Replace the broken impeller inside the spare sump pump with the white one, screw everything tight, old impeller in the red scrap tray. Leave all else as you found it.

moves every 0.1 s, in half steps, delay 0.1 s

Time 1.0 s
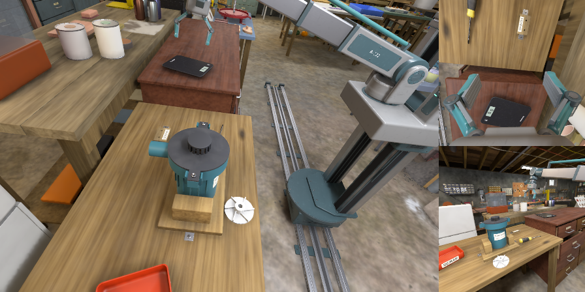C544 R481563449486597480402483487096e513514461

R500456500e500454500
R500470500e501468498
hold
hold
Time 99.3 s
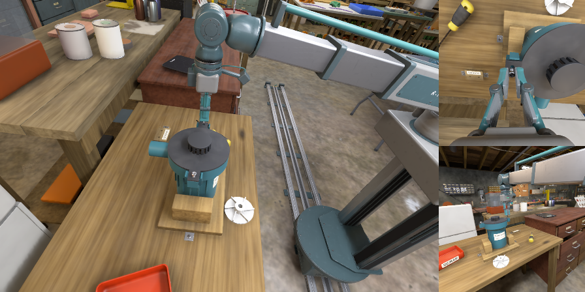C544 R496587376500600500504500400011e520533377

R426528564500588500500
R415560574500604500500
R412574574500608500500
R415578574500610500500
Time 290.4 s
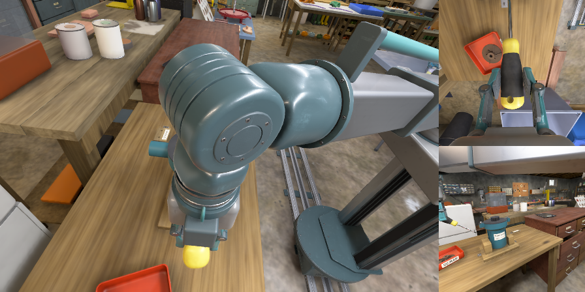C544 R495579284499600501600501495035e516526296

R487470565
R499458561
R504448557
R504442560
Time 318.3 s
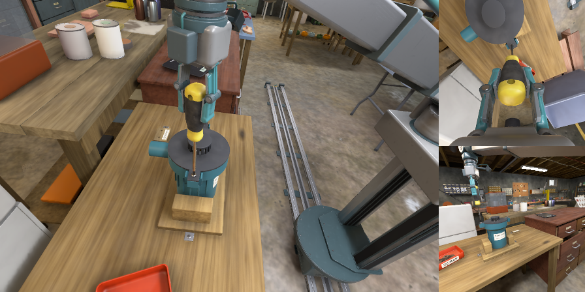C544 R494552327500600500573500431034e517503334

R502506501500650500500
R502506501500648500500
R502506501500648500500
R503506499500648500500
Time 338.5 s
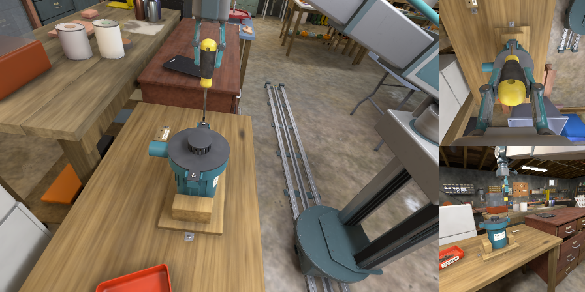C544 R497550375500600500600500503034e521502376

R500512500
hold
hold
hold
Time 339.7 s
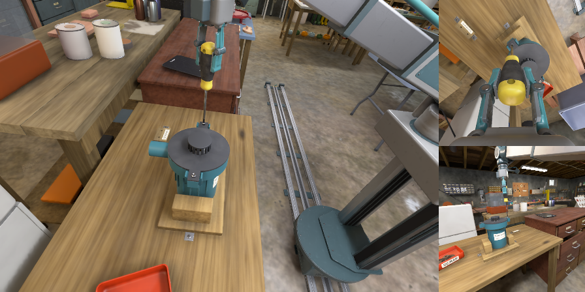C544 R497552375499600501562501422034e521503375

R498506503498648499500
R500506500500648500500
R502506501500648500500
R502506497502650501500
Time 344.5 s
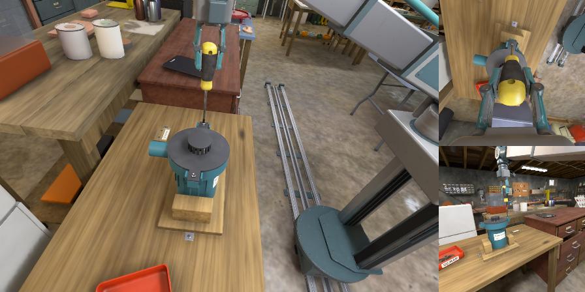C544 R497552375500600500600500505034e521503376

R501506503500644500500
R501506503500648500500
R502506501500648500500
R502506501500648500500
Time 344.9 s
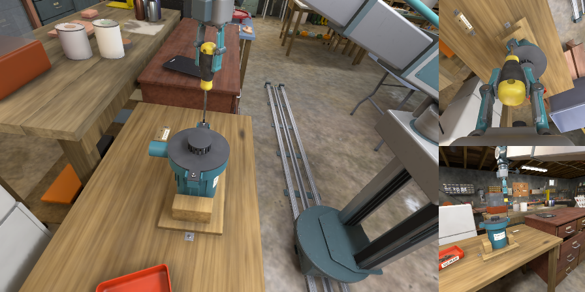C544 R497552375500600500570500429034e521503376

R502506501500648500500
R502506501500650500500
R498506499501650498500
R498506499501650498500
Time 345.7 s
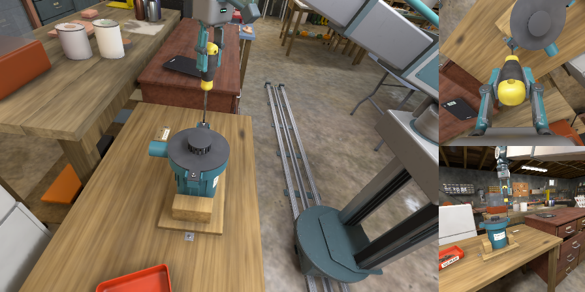C544 R498552375499600500420500440034e522503376

R500506500500650500500
R500506500500650500500
R500506500500648500500
R500506500500648500500
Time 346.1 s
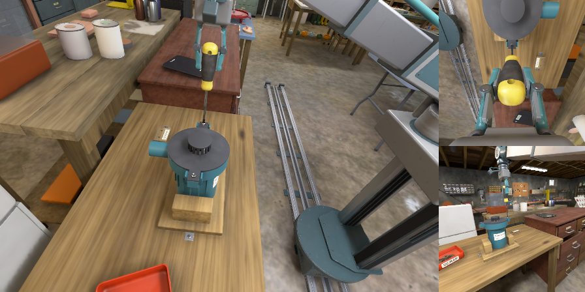C544 R498552375499600500401499512034e522503376

R500506500500648500500
R500506500500648500500
R497504498501642498500
R497498498501602498500
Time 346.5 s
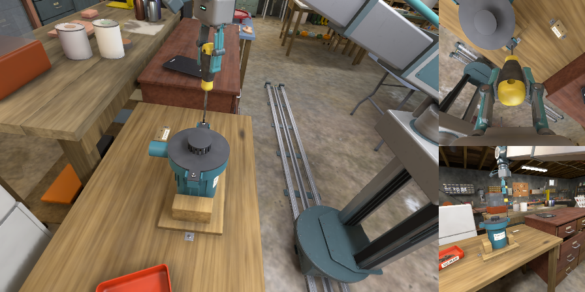C544 R498552375499600500443500582034e522503376

R498492499501548498500
R502490501500472500500
R502492501500412500500
R502496501500374500500
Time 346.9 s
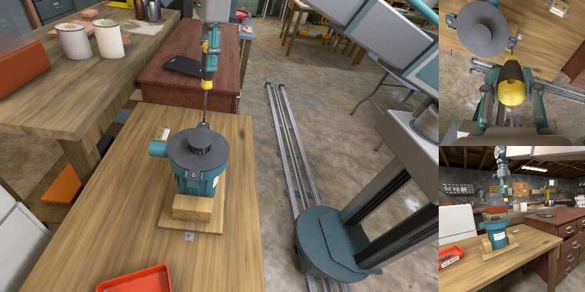C544 R498551375500600500453500588034e521502375

R502500501500360500500
R502500501500356500500
R502500501500354500500
R501500503500354500500
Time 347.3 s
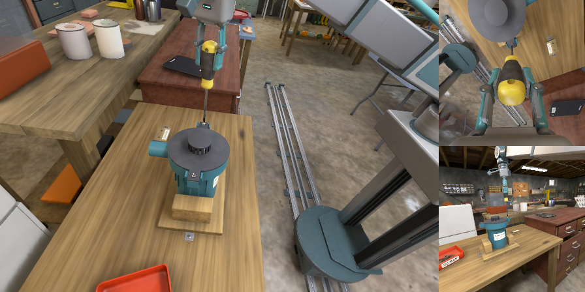C544 R498551375500600500403500525034e522502375

R498500499501354498500
R498498499501354498500
R498498499501354498500
R501500503500354500500
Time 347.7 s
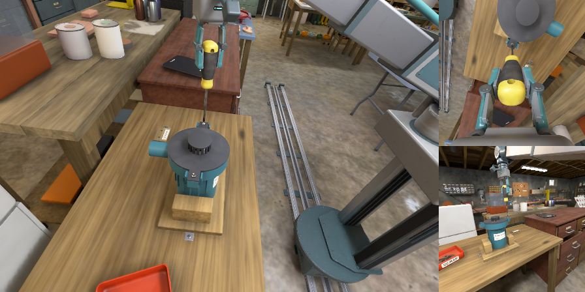C544 R498551375500600501418500443034e521502375

R501500503500354500500
R501500503500354500500
R499498502500352500500
R497500498501352498500
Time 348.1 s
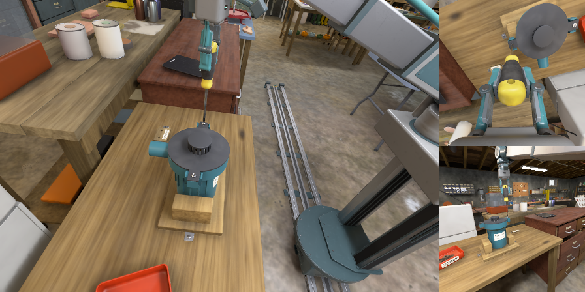C544 R498551375500600500489500401034e521502376

R497500498501354498500
R497500498501354498500
R500500500500354500500
R502498501500354500500
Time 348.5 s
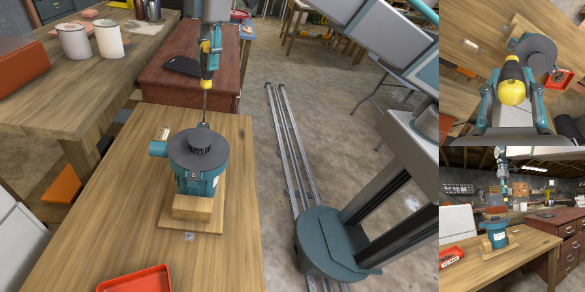C544 R497551375500600501568500427034e521502375

R501498498500354500500
R501498498500354500500
R501502498500362500500
R500508500500402500500
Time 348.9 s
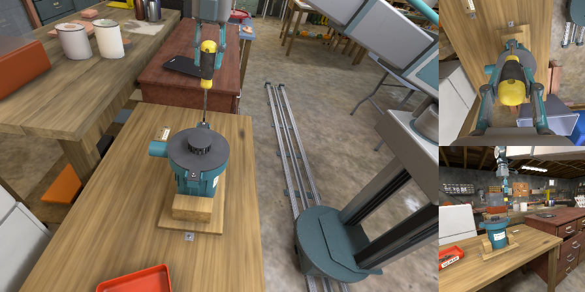C544 R497551375500600500600500493034e521502375

R500514500500446500500
hold
hold
hold
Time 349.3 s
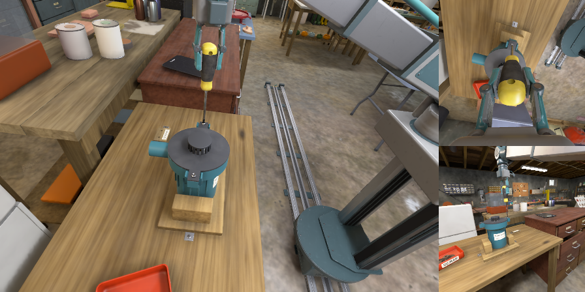C544 R497552375499600500597501526034e521503375

hold
R500506500500548500500
R499506502500596500500
R499506502500634500500
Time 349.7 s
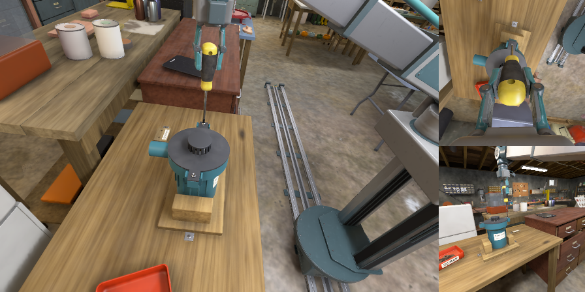C544 R497552375499600500600501505034e521503375

R499506502500646500500
R500506500500648500500
R500506500500648500500
R500506500500648500500
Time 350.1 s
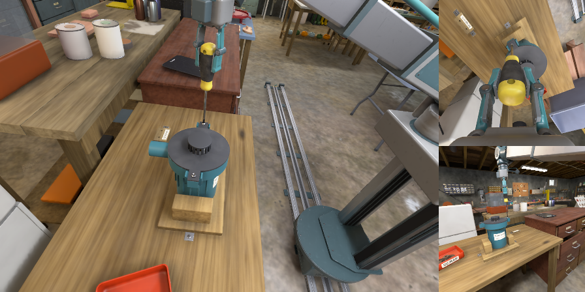C544 R497552375499600500570501429034e521503376

R500506500500650500500
R500506500500650500500
R500506500500650500500
R500506500500648500500
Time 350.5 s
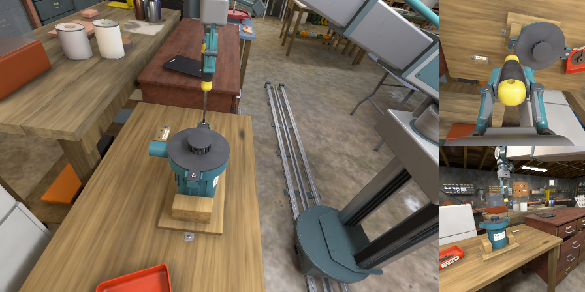C544 R497552375500600500492500400034e521503375

R500506500500648500500
R500506500500648500500
R500506500500650500500
R500506500500650500500
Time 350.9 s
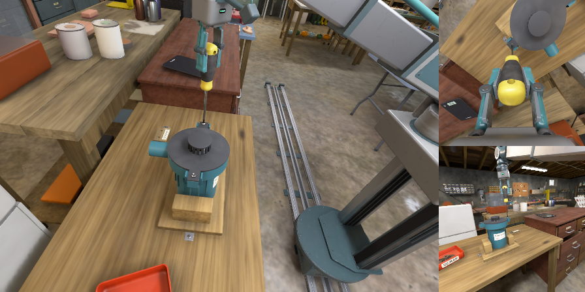C544 R497552375500600500420500440034e521503375

R500506500500650500500
R500506500500648500500
R500506500500648500500
R500506500500648500500
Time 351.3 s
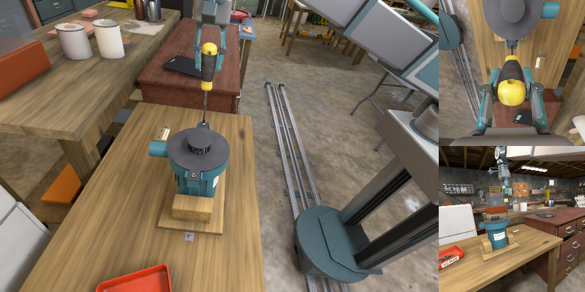C544 R498552375500600500402500522034e521503376

R500506500500650500500
R500506500500650500500
R500504500500642500500
R500498500500600500500
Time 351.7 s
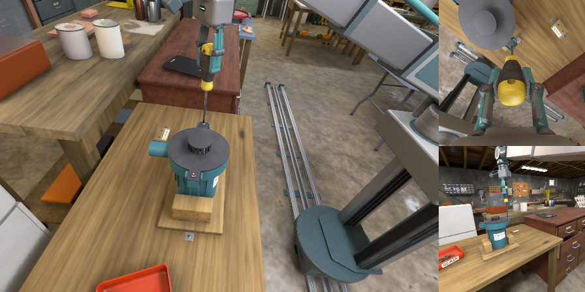C544 R498552375499600500452500588034e521503376

R498492499501548498500
R498490499501472498500
R500492500501412498500
R502496501500372500500
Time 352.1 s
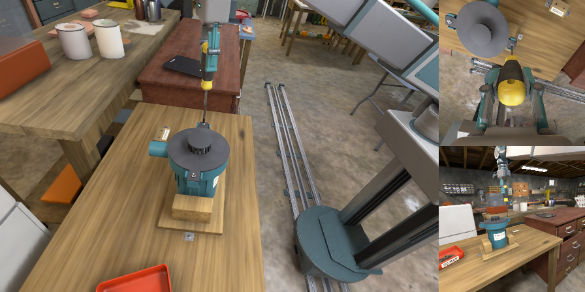C544 R497551375500600500453500588034e521502375

R502500501500360500500
R502500501500356500500
R502500501500354500500
R502500501500354500500
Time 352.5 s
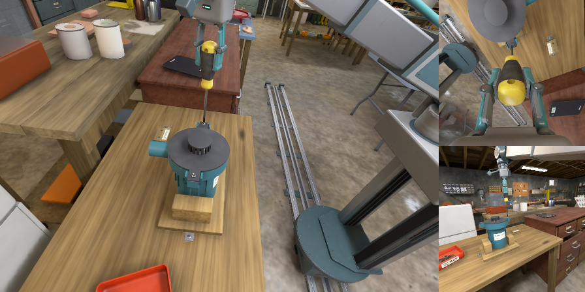C544 R498551375500600501406500535034e521502375

R502500501500354500500
R502498501500354500500
R501498503500354500500
R497498501501354498500
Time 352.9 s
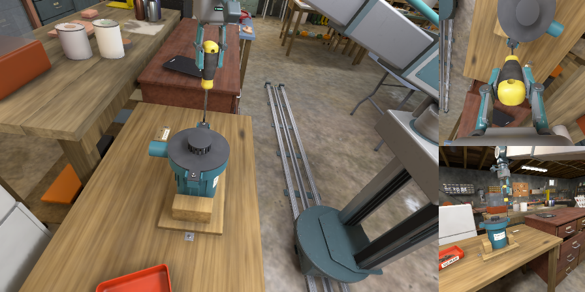C544 R498551375499600500418500443034e522502376

R497500501501354498500
R498500499501354498500
R500500500500354500500
R500500500500354500500
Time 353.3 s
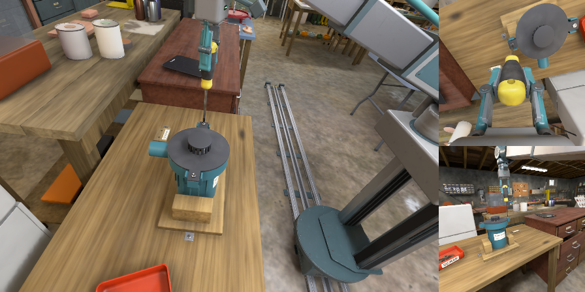C544 R497551375500600501489500401034e521502376

R499500502500354500500
R499500502500354500500
R499500502500354500500
R500498500500354500500
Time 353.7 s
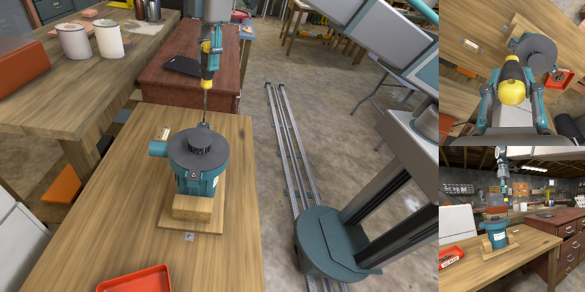C544 R497551375500600500568500426034e521502376

R498498496501352498500
R498498496501352498500
R498500499500362500500
R500508500500402500500
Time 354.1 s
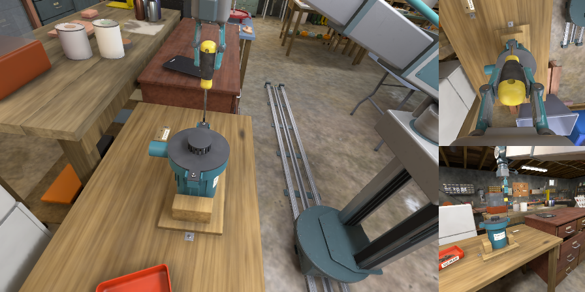C544 R497551375500600500600500503034e521502375

R500514500500448500500
hold
hold
R500506500
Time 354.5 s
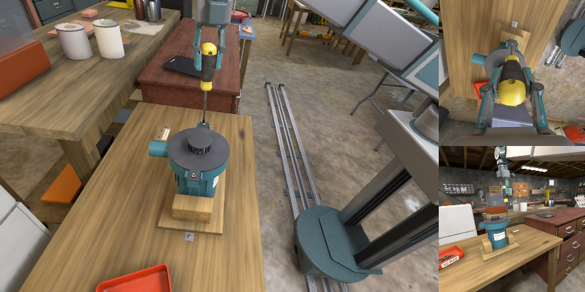C544 R497552375500600500597500526034e521503376

R502506501500500500500
hold
hold
R502506501500548500500
R497506501501596498500
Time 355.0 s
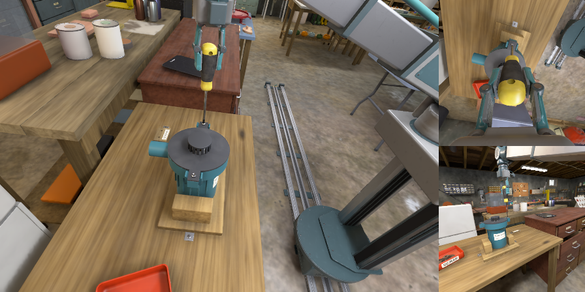C544 R497552375499600500597501525034e521503376

R502506501500634500500
R497506501501644498500
R501506503500648500500
R502506501500648500500
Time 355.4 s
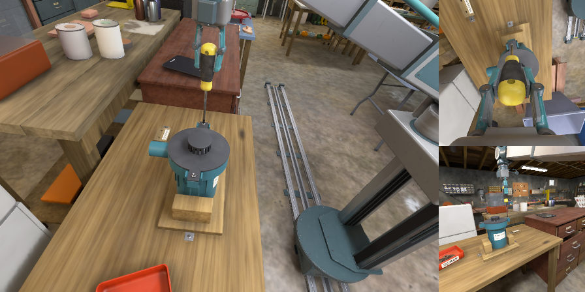C544 R497552375500600500589500455034e521504376

R502506501500650500500
R502506501500650500500
R502506501500650500500
R502506501500648500500
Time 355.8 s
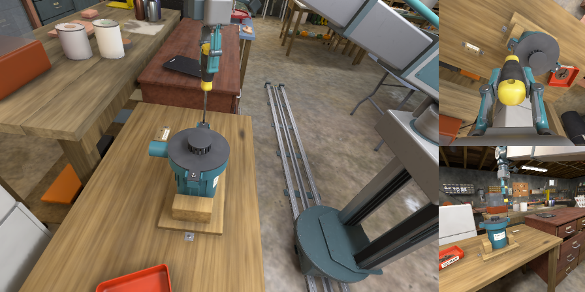C544 R498552375499600500524500403034e521504376

R502506501500648500500
R498506499501648498500
R498506499501648498500
R498506499501650498500
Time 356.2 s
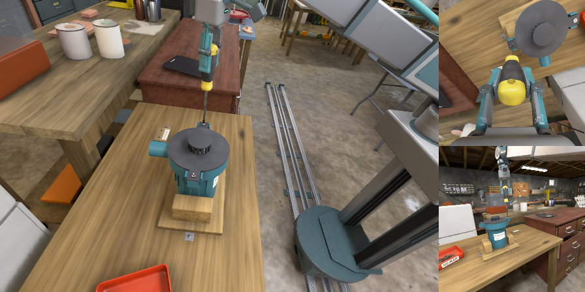C544 R498552375499600500443500418034e521504376

R500506500500650500500
R500506500500650500500
R500506500500648500500
R500506500500648500500
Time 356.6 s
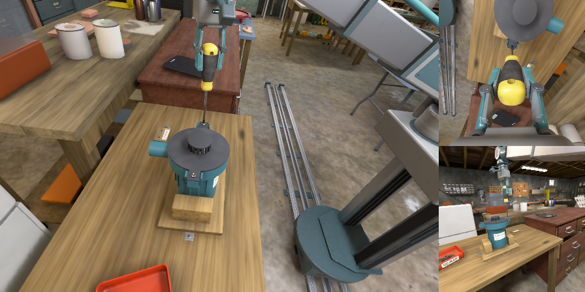C544 R498552375500600500400500490034e521504376

R500506500500648500500
R500506500500650500500
R498506499501650498500
R498504499501642498500
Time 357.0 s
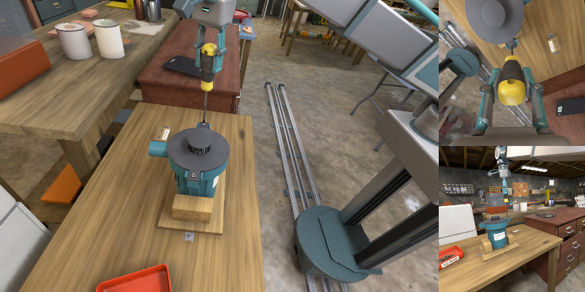C544 R498552375499600500420500560034e521504376

R498498499501600498500
R502492501500548500500
R502490501500472500500
R503492502500412500500
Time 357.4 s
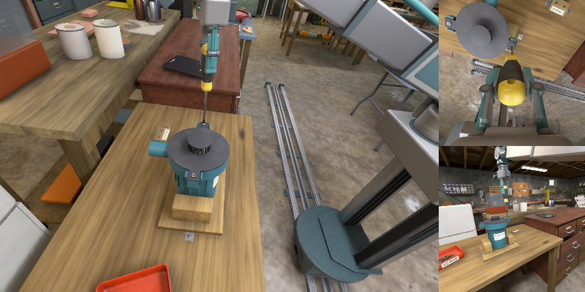C544 R497552375500600500471500596034e521503376

R498496499501372498500
R498500499501360498500
R502500501500356500500
R502500501500354500500
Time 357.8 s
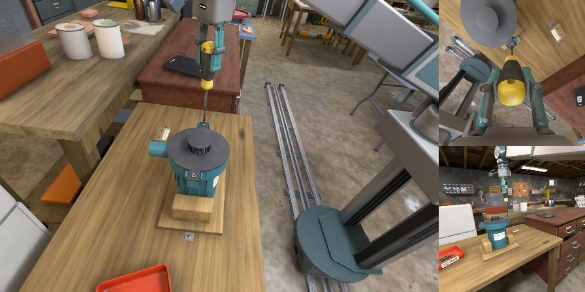C544 R497551375500600501416500554034e521503375

R502498501500354500500
R500500500500354500500
R502500501500354500500
R501500503500354500500
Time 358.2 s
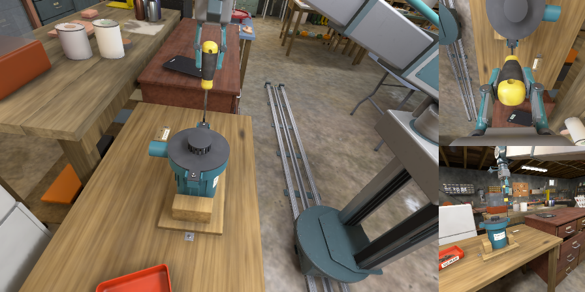C544 R498551375500600500404500472034e522503375

R501498503500354500500
R497498501501354498500
R498500499501354498500
R498500499501354498500
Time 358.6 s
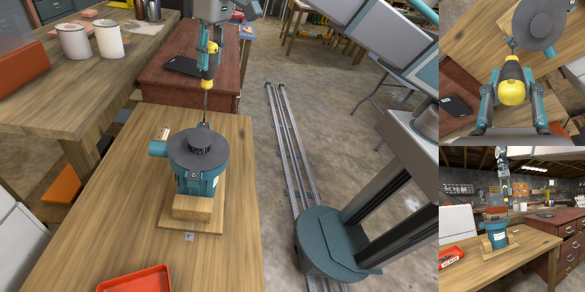C544 R498551375500600500458500409034e521502376

R500500500500354500500
R499500502500354500500
R499500502500354500500
R499500502500354500500
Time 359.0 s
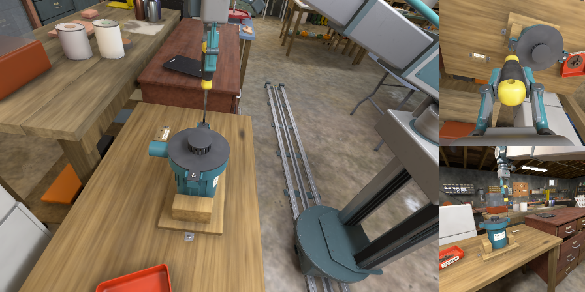C544 R497551375500600500541500409034e521503376

R498498499500354500500
R498498499500352500500
R498498499500352500500
R498502496501362498500
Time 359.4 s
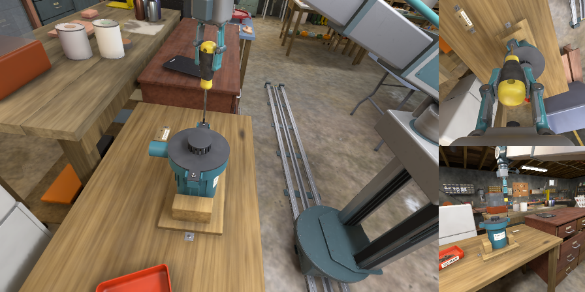C544 R497551375500600500592500461034e521503376

R500508500500402500500
R500514500500448500500
R502512501
hold
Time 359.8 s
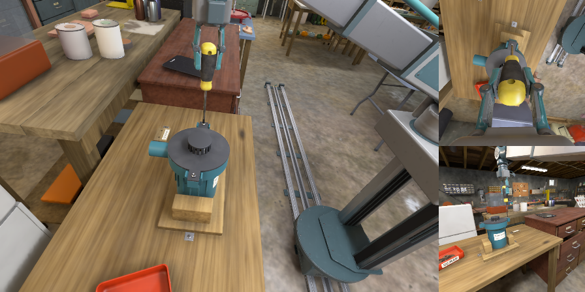C544 R497552375500600500597500525034e521504376

hold
hold
R502506501500548500500
R501506503500596500500
